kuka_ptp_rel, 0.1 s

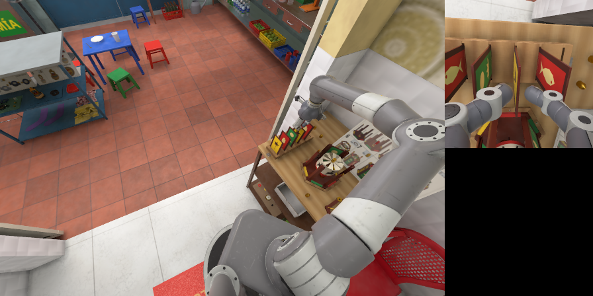R joints 30 69 61 79 134 -78 -81, 745 36 166, 8 -6 -100, 81 -58 10, 14, tips 0 -20 176, 30 122 160, 0 17 178, -30 124 157. Torso joints 858. Base. Camera 23 184 924, 47 22 -86, 41 -91 -1

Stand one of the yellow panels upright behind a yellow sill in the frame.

PTP_REL {A1 -0.07, A2 0.17, A3 -0.08, A4 -0.14, A5 -0.11, A6 0.09, A7 -0.07}
GRIP(4.4)
SET_thumb({thumb_x 0.0, thumb_y 1.4, thumb_z 0.0})
SET_middle({middle_x 0.0, middle_y -2.1, middle_z 0.0})
